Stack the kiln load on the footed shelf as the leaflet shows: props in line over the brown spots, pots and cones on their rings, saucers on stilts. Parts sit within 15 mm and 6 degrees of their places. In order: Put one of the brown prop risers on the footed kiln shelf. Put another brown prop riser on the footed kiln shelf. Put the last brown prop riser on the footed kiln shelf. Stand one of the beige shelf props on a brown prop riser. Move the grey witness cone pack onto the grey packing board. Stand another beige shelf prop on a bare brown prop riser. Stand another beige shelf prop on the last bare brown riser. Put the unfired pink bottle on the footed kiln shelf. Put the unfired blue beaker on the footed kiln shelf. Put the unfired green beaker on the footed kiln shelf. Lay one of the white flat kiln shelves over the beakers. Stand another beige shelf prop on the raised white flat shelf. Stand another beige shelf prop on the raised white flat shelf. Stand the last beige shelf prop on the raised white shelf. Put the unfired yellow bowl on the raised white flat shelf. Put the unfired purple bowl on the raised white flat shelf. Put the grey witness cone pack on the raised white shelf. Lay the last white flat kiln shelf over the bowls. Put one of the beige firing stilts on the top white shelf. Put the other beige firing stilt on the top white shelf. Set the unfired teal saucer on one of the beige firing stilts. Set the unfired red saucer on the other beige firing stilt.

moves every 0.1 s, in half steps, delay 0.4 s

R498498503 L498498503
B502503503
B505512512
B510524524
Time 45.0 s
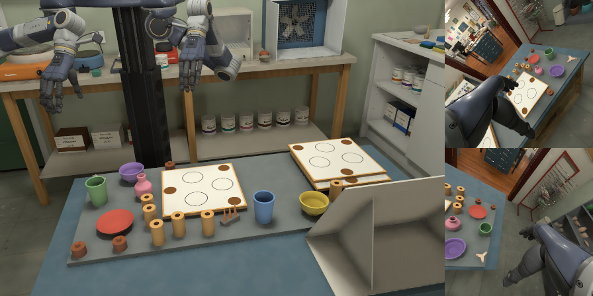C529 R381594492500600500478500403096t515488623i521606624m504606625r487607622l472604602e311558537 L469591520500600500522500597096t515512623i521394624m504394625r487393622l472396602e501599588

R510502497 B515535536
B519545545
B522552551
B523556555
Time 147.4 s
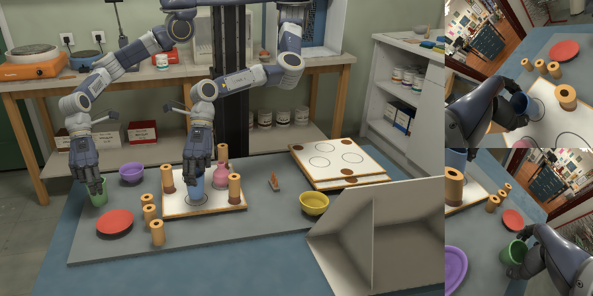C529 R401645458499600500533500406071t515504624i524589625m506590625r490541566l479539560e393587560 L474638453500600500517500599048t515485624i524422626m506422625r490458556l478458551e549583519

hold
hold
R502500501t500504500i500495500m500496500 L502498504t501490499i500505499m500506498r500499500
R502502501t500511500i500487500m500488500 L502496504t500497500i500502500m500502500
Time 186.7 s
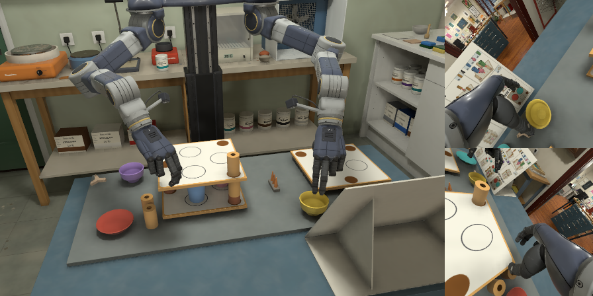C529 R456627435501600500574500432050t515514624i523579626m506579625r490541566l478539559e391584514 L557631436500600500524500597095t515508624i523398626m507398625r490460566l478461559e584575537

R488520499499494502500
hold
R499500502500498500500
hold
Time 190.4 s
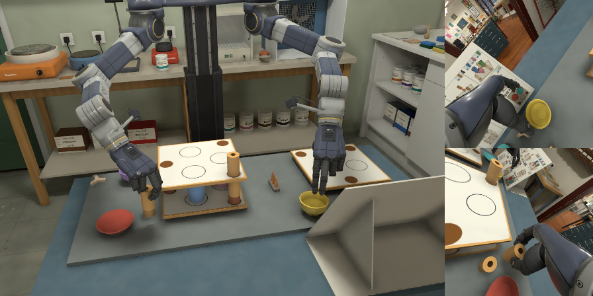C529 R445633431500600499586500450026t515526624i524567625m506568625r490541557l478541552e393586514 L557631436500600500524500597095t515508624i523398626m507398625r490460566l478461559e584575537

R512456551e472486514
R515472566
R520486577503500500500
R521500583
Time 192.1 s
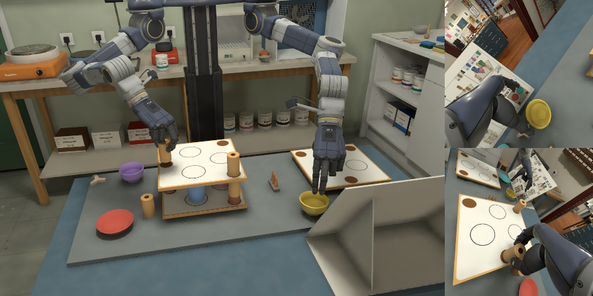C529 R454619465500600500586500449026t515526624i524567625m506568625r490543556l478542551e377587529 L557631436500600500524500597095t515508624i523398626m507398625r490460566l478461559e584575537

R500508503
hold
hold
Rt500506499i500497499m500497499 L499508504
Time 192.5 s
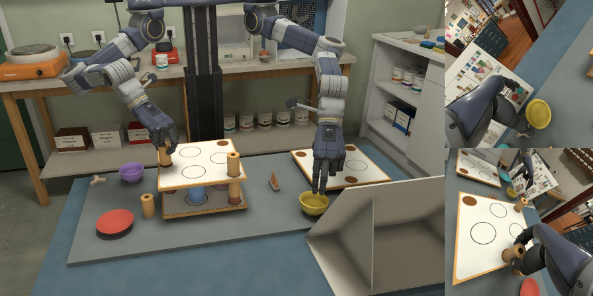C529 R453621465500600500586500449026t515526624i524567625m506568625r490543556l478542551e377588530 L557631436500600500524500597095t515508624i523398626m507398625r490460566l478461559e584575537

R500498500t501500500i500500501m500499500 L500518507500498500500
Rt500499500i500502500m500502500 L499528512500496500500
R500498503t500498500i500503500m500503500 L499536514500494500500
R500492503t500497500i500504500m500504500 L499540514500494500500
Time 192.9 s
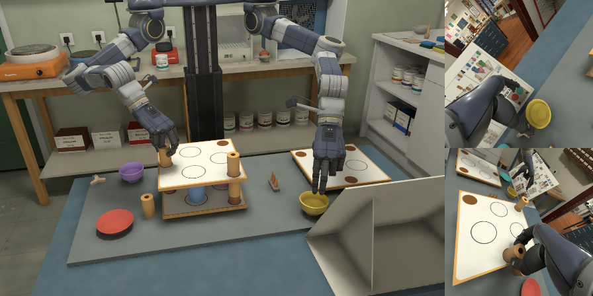C529 R453622465500600500586500449026t515526624i524566625m506567625r490543556l478542551e377589530 L557631436500600500524500597095t515508624i523398626m507398625r490460566l478461559e584575537

R500484503t500492500i500509500m500508500r500499502l500499501 L498540513500494500500
R500474500500502500500t500492500i500509500m500508500r500497503l501498505 L499532512
R497468498500504500500r500498506l500499503 L498522509498496499500
R492470491500510500500m500503500r500499504l501498503 L500510507
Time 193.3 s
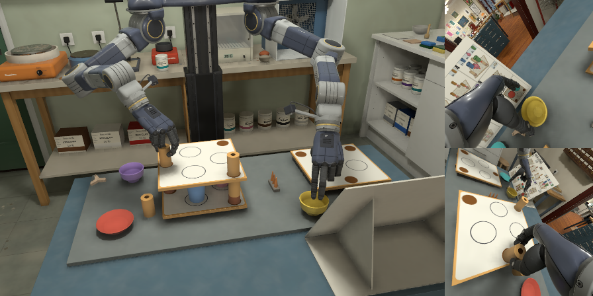C529 R453622464500600500586500450030t515524624i524568625m506569625r490543556l478542551e377589530 L557638438500600500521500598095t515508624i523398626m507398625r490460566l478461559e584578539

R488478483500518500500l501498503
R485492474500526500500t500499500r500500502e499490494
R481508468498530499500r500500502l500500502e500496497
R479522464500534500500r500500502
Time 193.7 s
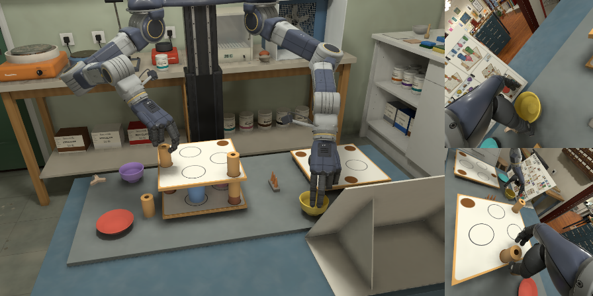C529 R453618464500600500586500448046t515516624i524578625m507578625r490540560l478540555e377587528 L557645440500600500518500598095t515508624i523398626m507398625r490460566l478461559e584582540

R476532462500538500500r500500502l500500501
R476536462499538502500r500500502l500500502
R478536463499538502500
R481538466498534499500
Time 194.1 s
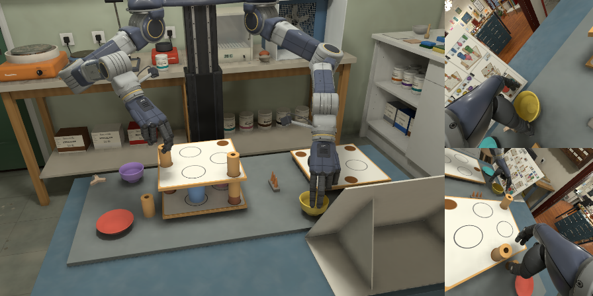C529 R450616458500600500575500434048t515515624i524579625m507579625r490540563l479538558e377585528 L557645440500600500517500598095t515508624i523398626m507398625r490460566l478461559e584582540

R483544470498530499500r500500501
R485548476499524502500e512514497
R491550486499516502500
R495546494499510502500
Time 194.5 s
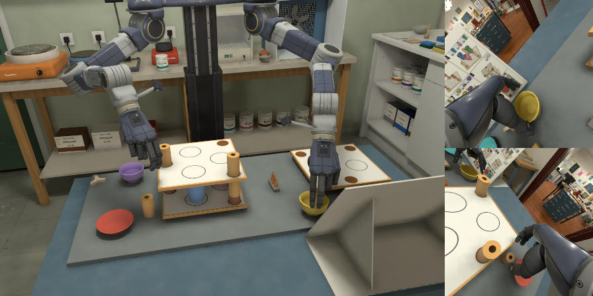C529 R445624449500600501553501415049t515515624i524579625m507579625r490540565l479538559e379588528 L557645440500600500517500598095t515508624i523398626m507398625r490460566l478461559e584582540

R497540498
R497528500
R500518503498500499500
R500508503
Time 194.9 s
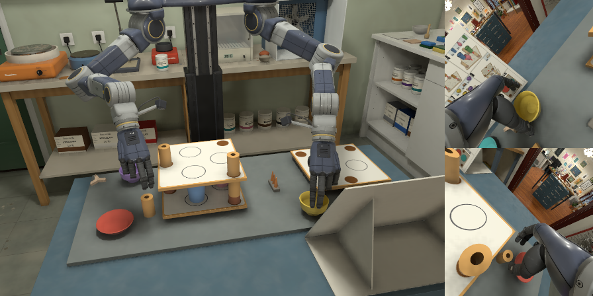C529 R442634443500600500536500407049t515515624i524579625m507579625r490540566l478539560e381592528 L557645440500600500517500598095t515508624i523398626m507398625r490460566l478461559e584582540

hold
hold
R500504503 L499504502
R502514504 L499512502
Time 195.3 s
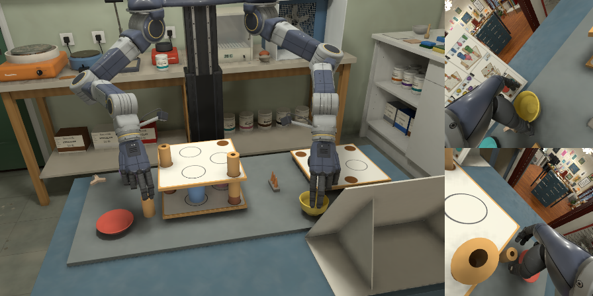C529 R441641443500600500535500406049t515515624i524579625m507579625r490540566l478539560e383595529 L557645440500600500517500598095t515508624i523398626m507398625r490460566l478461559e584582540

R502526504 L499522502500500503500e491506496
R500534503500502500500 L499530502
R500530503 L498526503
R500520503 L498518503
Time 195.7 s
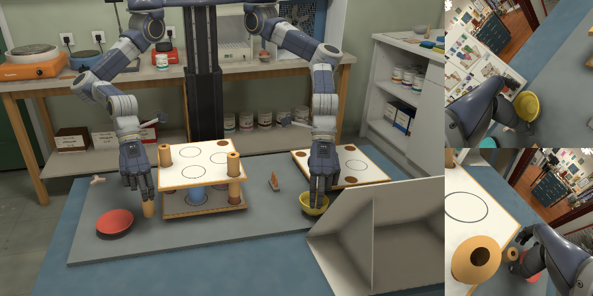C529 R441642443500600500535500406049t515515624i524579625m507579625r490540566l478539560e383596529 L557646440500600500517500598095t515508624i523398626m507398625r490460566l478461559e584582540

R499508502 L500508503
hold
hold
R500500503t500504500i500496500m500496500
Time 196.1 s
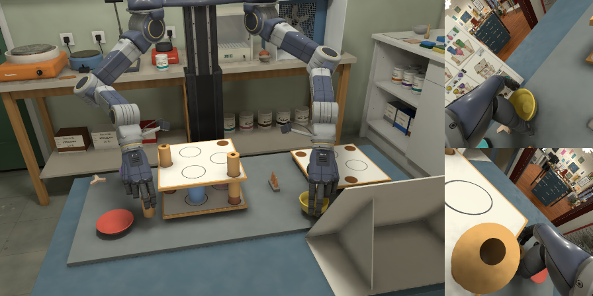C529 R442649443500600500534500406049t515515624i524579625m507579625r490540566l478539560e385599531 L557652440499600500517500598095t515508624i523398626m507398625r490460566l478461559e582584540

R500502503t500512500i500488500m500488500
Ri500488500
Rt500511500i500487500m500488500
Rt500508500i500494500m500501500
Rt500501499i499499499m500499499
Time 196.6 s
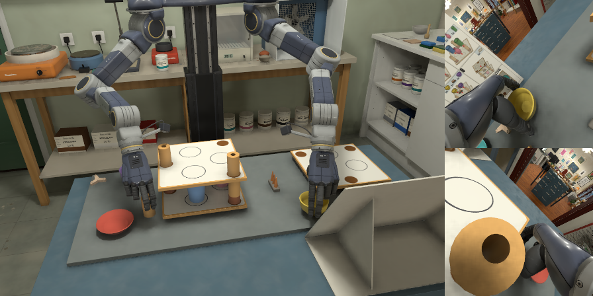C529 R441650443500600500534500406045t515517624i524576626m507577625r490540566l478539560e385599531 L557653440499600500517500598095t515508624i523398626m507398625r490460566l478461559e582585540

Rt500506498i499498498m500497498r500500498l500501498
Rt501509497i499496498m499493498r500500497l501500497
R499494502t501507498m499495499l501501497e499490492
R500486503t501508499m500495499r500500497l501501497
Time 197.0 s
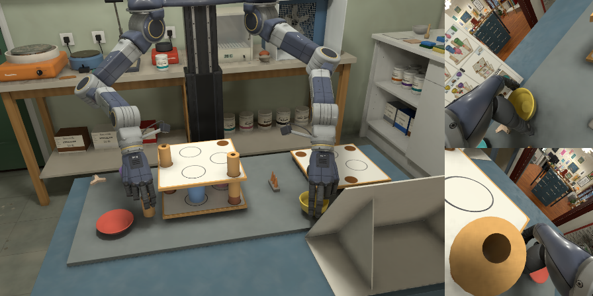C529 R441650443500600500534500406027t515525625i524565626m507569626r490540566l478539560e385599531 L557653440499600500517500598095t515508624i523398626m507398625r490460566l478461559e582585540

R500474503t500507499r500500497
R500464503t500508498r500500497l500500498
R499452502m500495498r500500497l500500498
R502444501t500510497i499495499m500494498l500500498
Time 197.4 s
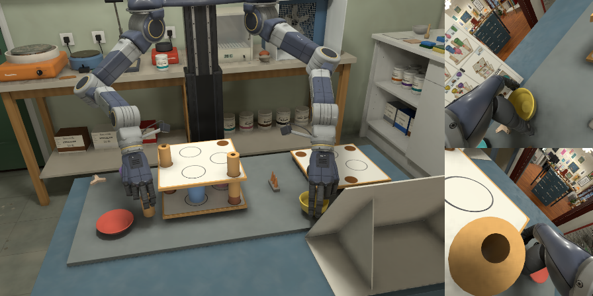C529 R441650443500600500534500406026t516526624i524565625m506568625r490540563l479539557e385599531 L557653440499600500517500598095t515508624i523398626m507398625r490460566l478461559e582585540

R502438501t500511498m500493498r500501497l500501498
R504436505t500512497l500501498e490468480
R505430506i499495499
R509426512r499501499l500501499
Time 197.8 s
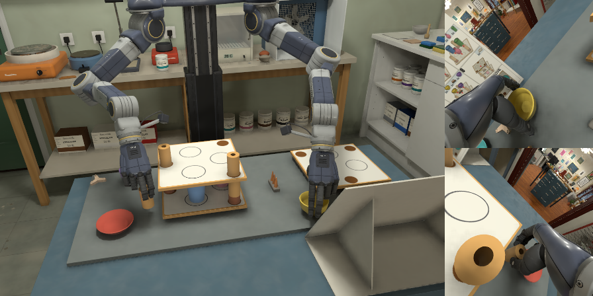C529 R441641443500600500534500406025t516526624i524565625m506568625r491540560l479540554e383596530 L557653440499600500517500598095t515508624i523398626m507398625r490460566l478461559e582585540

R520420520l500501499
R528418529e498460476
R537418538r500501499
R546422545
